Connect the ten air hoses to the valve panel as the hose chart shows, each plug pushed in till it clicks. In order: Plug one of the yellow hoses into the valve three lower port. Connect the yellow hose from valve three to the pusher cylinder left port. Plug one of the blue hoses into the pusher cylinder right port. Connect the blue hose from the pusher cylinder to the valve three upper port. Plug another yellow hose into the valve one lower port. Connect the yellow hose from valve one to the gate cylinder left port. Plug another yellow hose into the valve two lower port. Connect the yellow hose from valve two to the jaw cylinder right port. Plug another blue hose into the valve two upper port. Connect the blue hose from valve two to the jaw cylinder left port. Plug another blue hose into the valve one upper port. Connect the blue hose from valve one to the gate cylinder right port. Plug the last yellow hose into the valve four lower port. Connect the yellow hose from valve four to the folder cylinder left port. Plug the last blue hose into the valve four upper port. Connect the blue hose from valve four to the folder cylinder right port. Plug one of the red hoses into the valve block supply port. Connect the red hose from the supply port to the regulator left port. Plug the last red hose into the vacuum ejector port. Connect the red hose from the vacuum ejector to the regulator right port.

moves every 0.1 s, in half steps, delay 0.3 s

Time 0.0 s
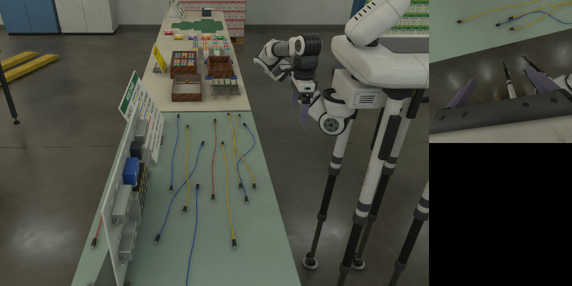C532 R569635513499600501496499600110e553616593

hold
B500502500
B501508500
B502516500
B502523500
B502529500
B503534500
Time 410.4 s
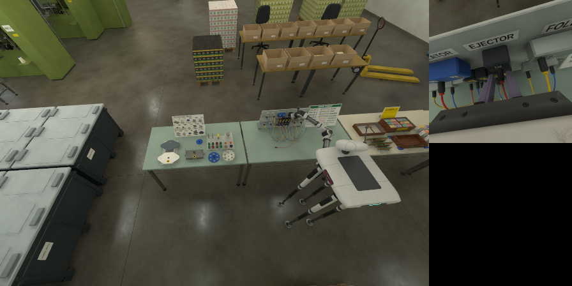C554 R734876621497580561600500505024e805862537

R451534410498472500500e523522494
R449548412498466500500e524536496
R450554416498462500500e518544499
R450556418498460500500e514546499
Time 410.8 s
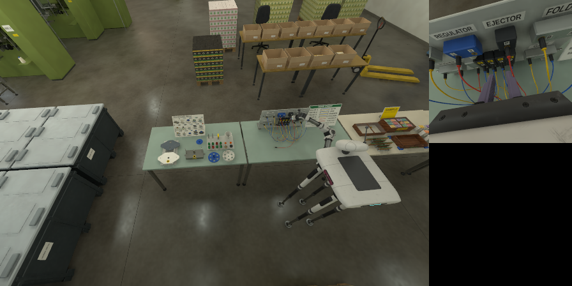C554 R726874603491580560599500515024e809863535

R450556420498460500500e508544500
R452556419498462498500e504542501
R452556419498462500500e502536500
R452556419498462500500
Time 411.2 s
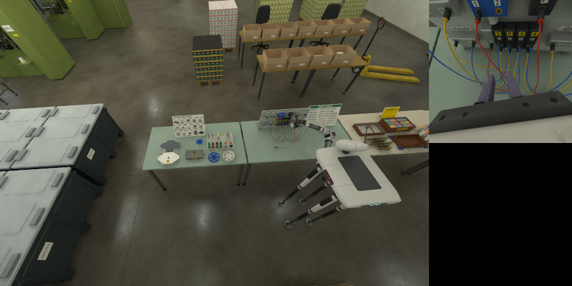C554 R714887582473580554589500545024e813872535

R453554421498462500500
R453554421498462500500
R456558429498462500500
R460562440498462498500e490540502
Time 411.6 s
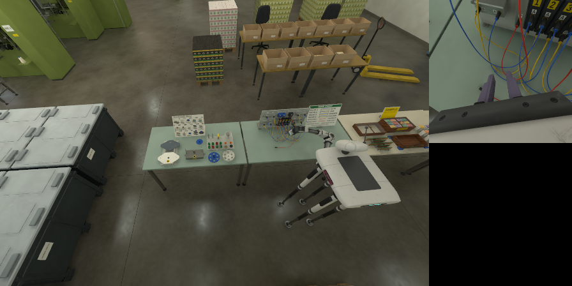C554 R704899565460581543573499569024e813880535

R465566454498462498500e494542499
R469572465498462500500e497548494
R473578477498462500500e499552492
R475578488500462500500e497548493
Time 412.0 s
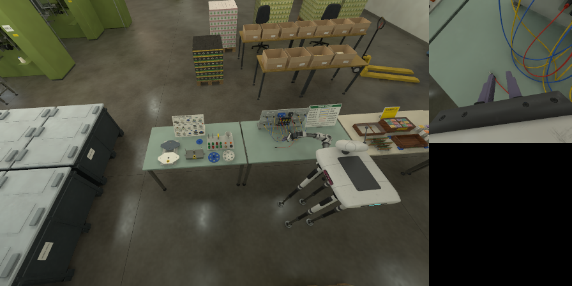C554 R696911553451581531553500585024e811890535

R479574494500464500500e495542493
R485562495500470500500
R489544496500480500500
R496520499
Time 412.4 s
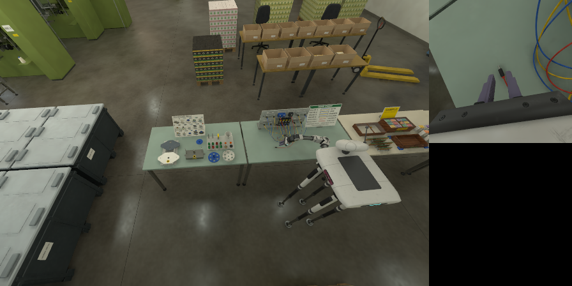C554 R689930549444582514524500597024e810900534

R500504500
hold
hold
hold
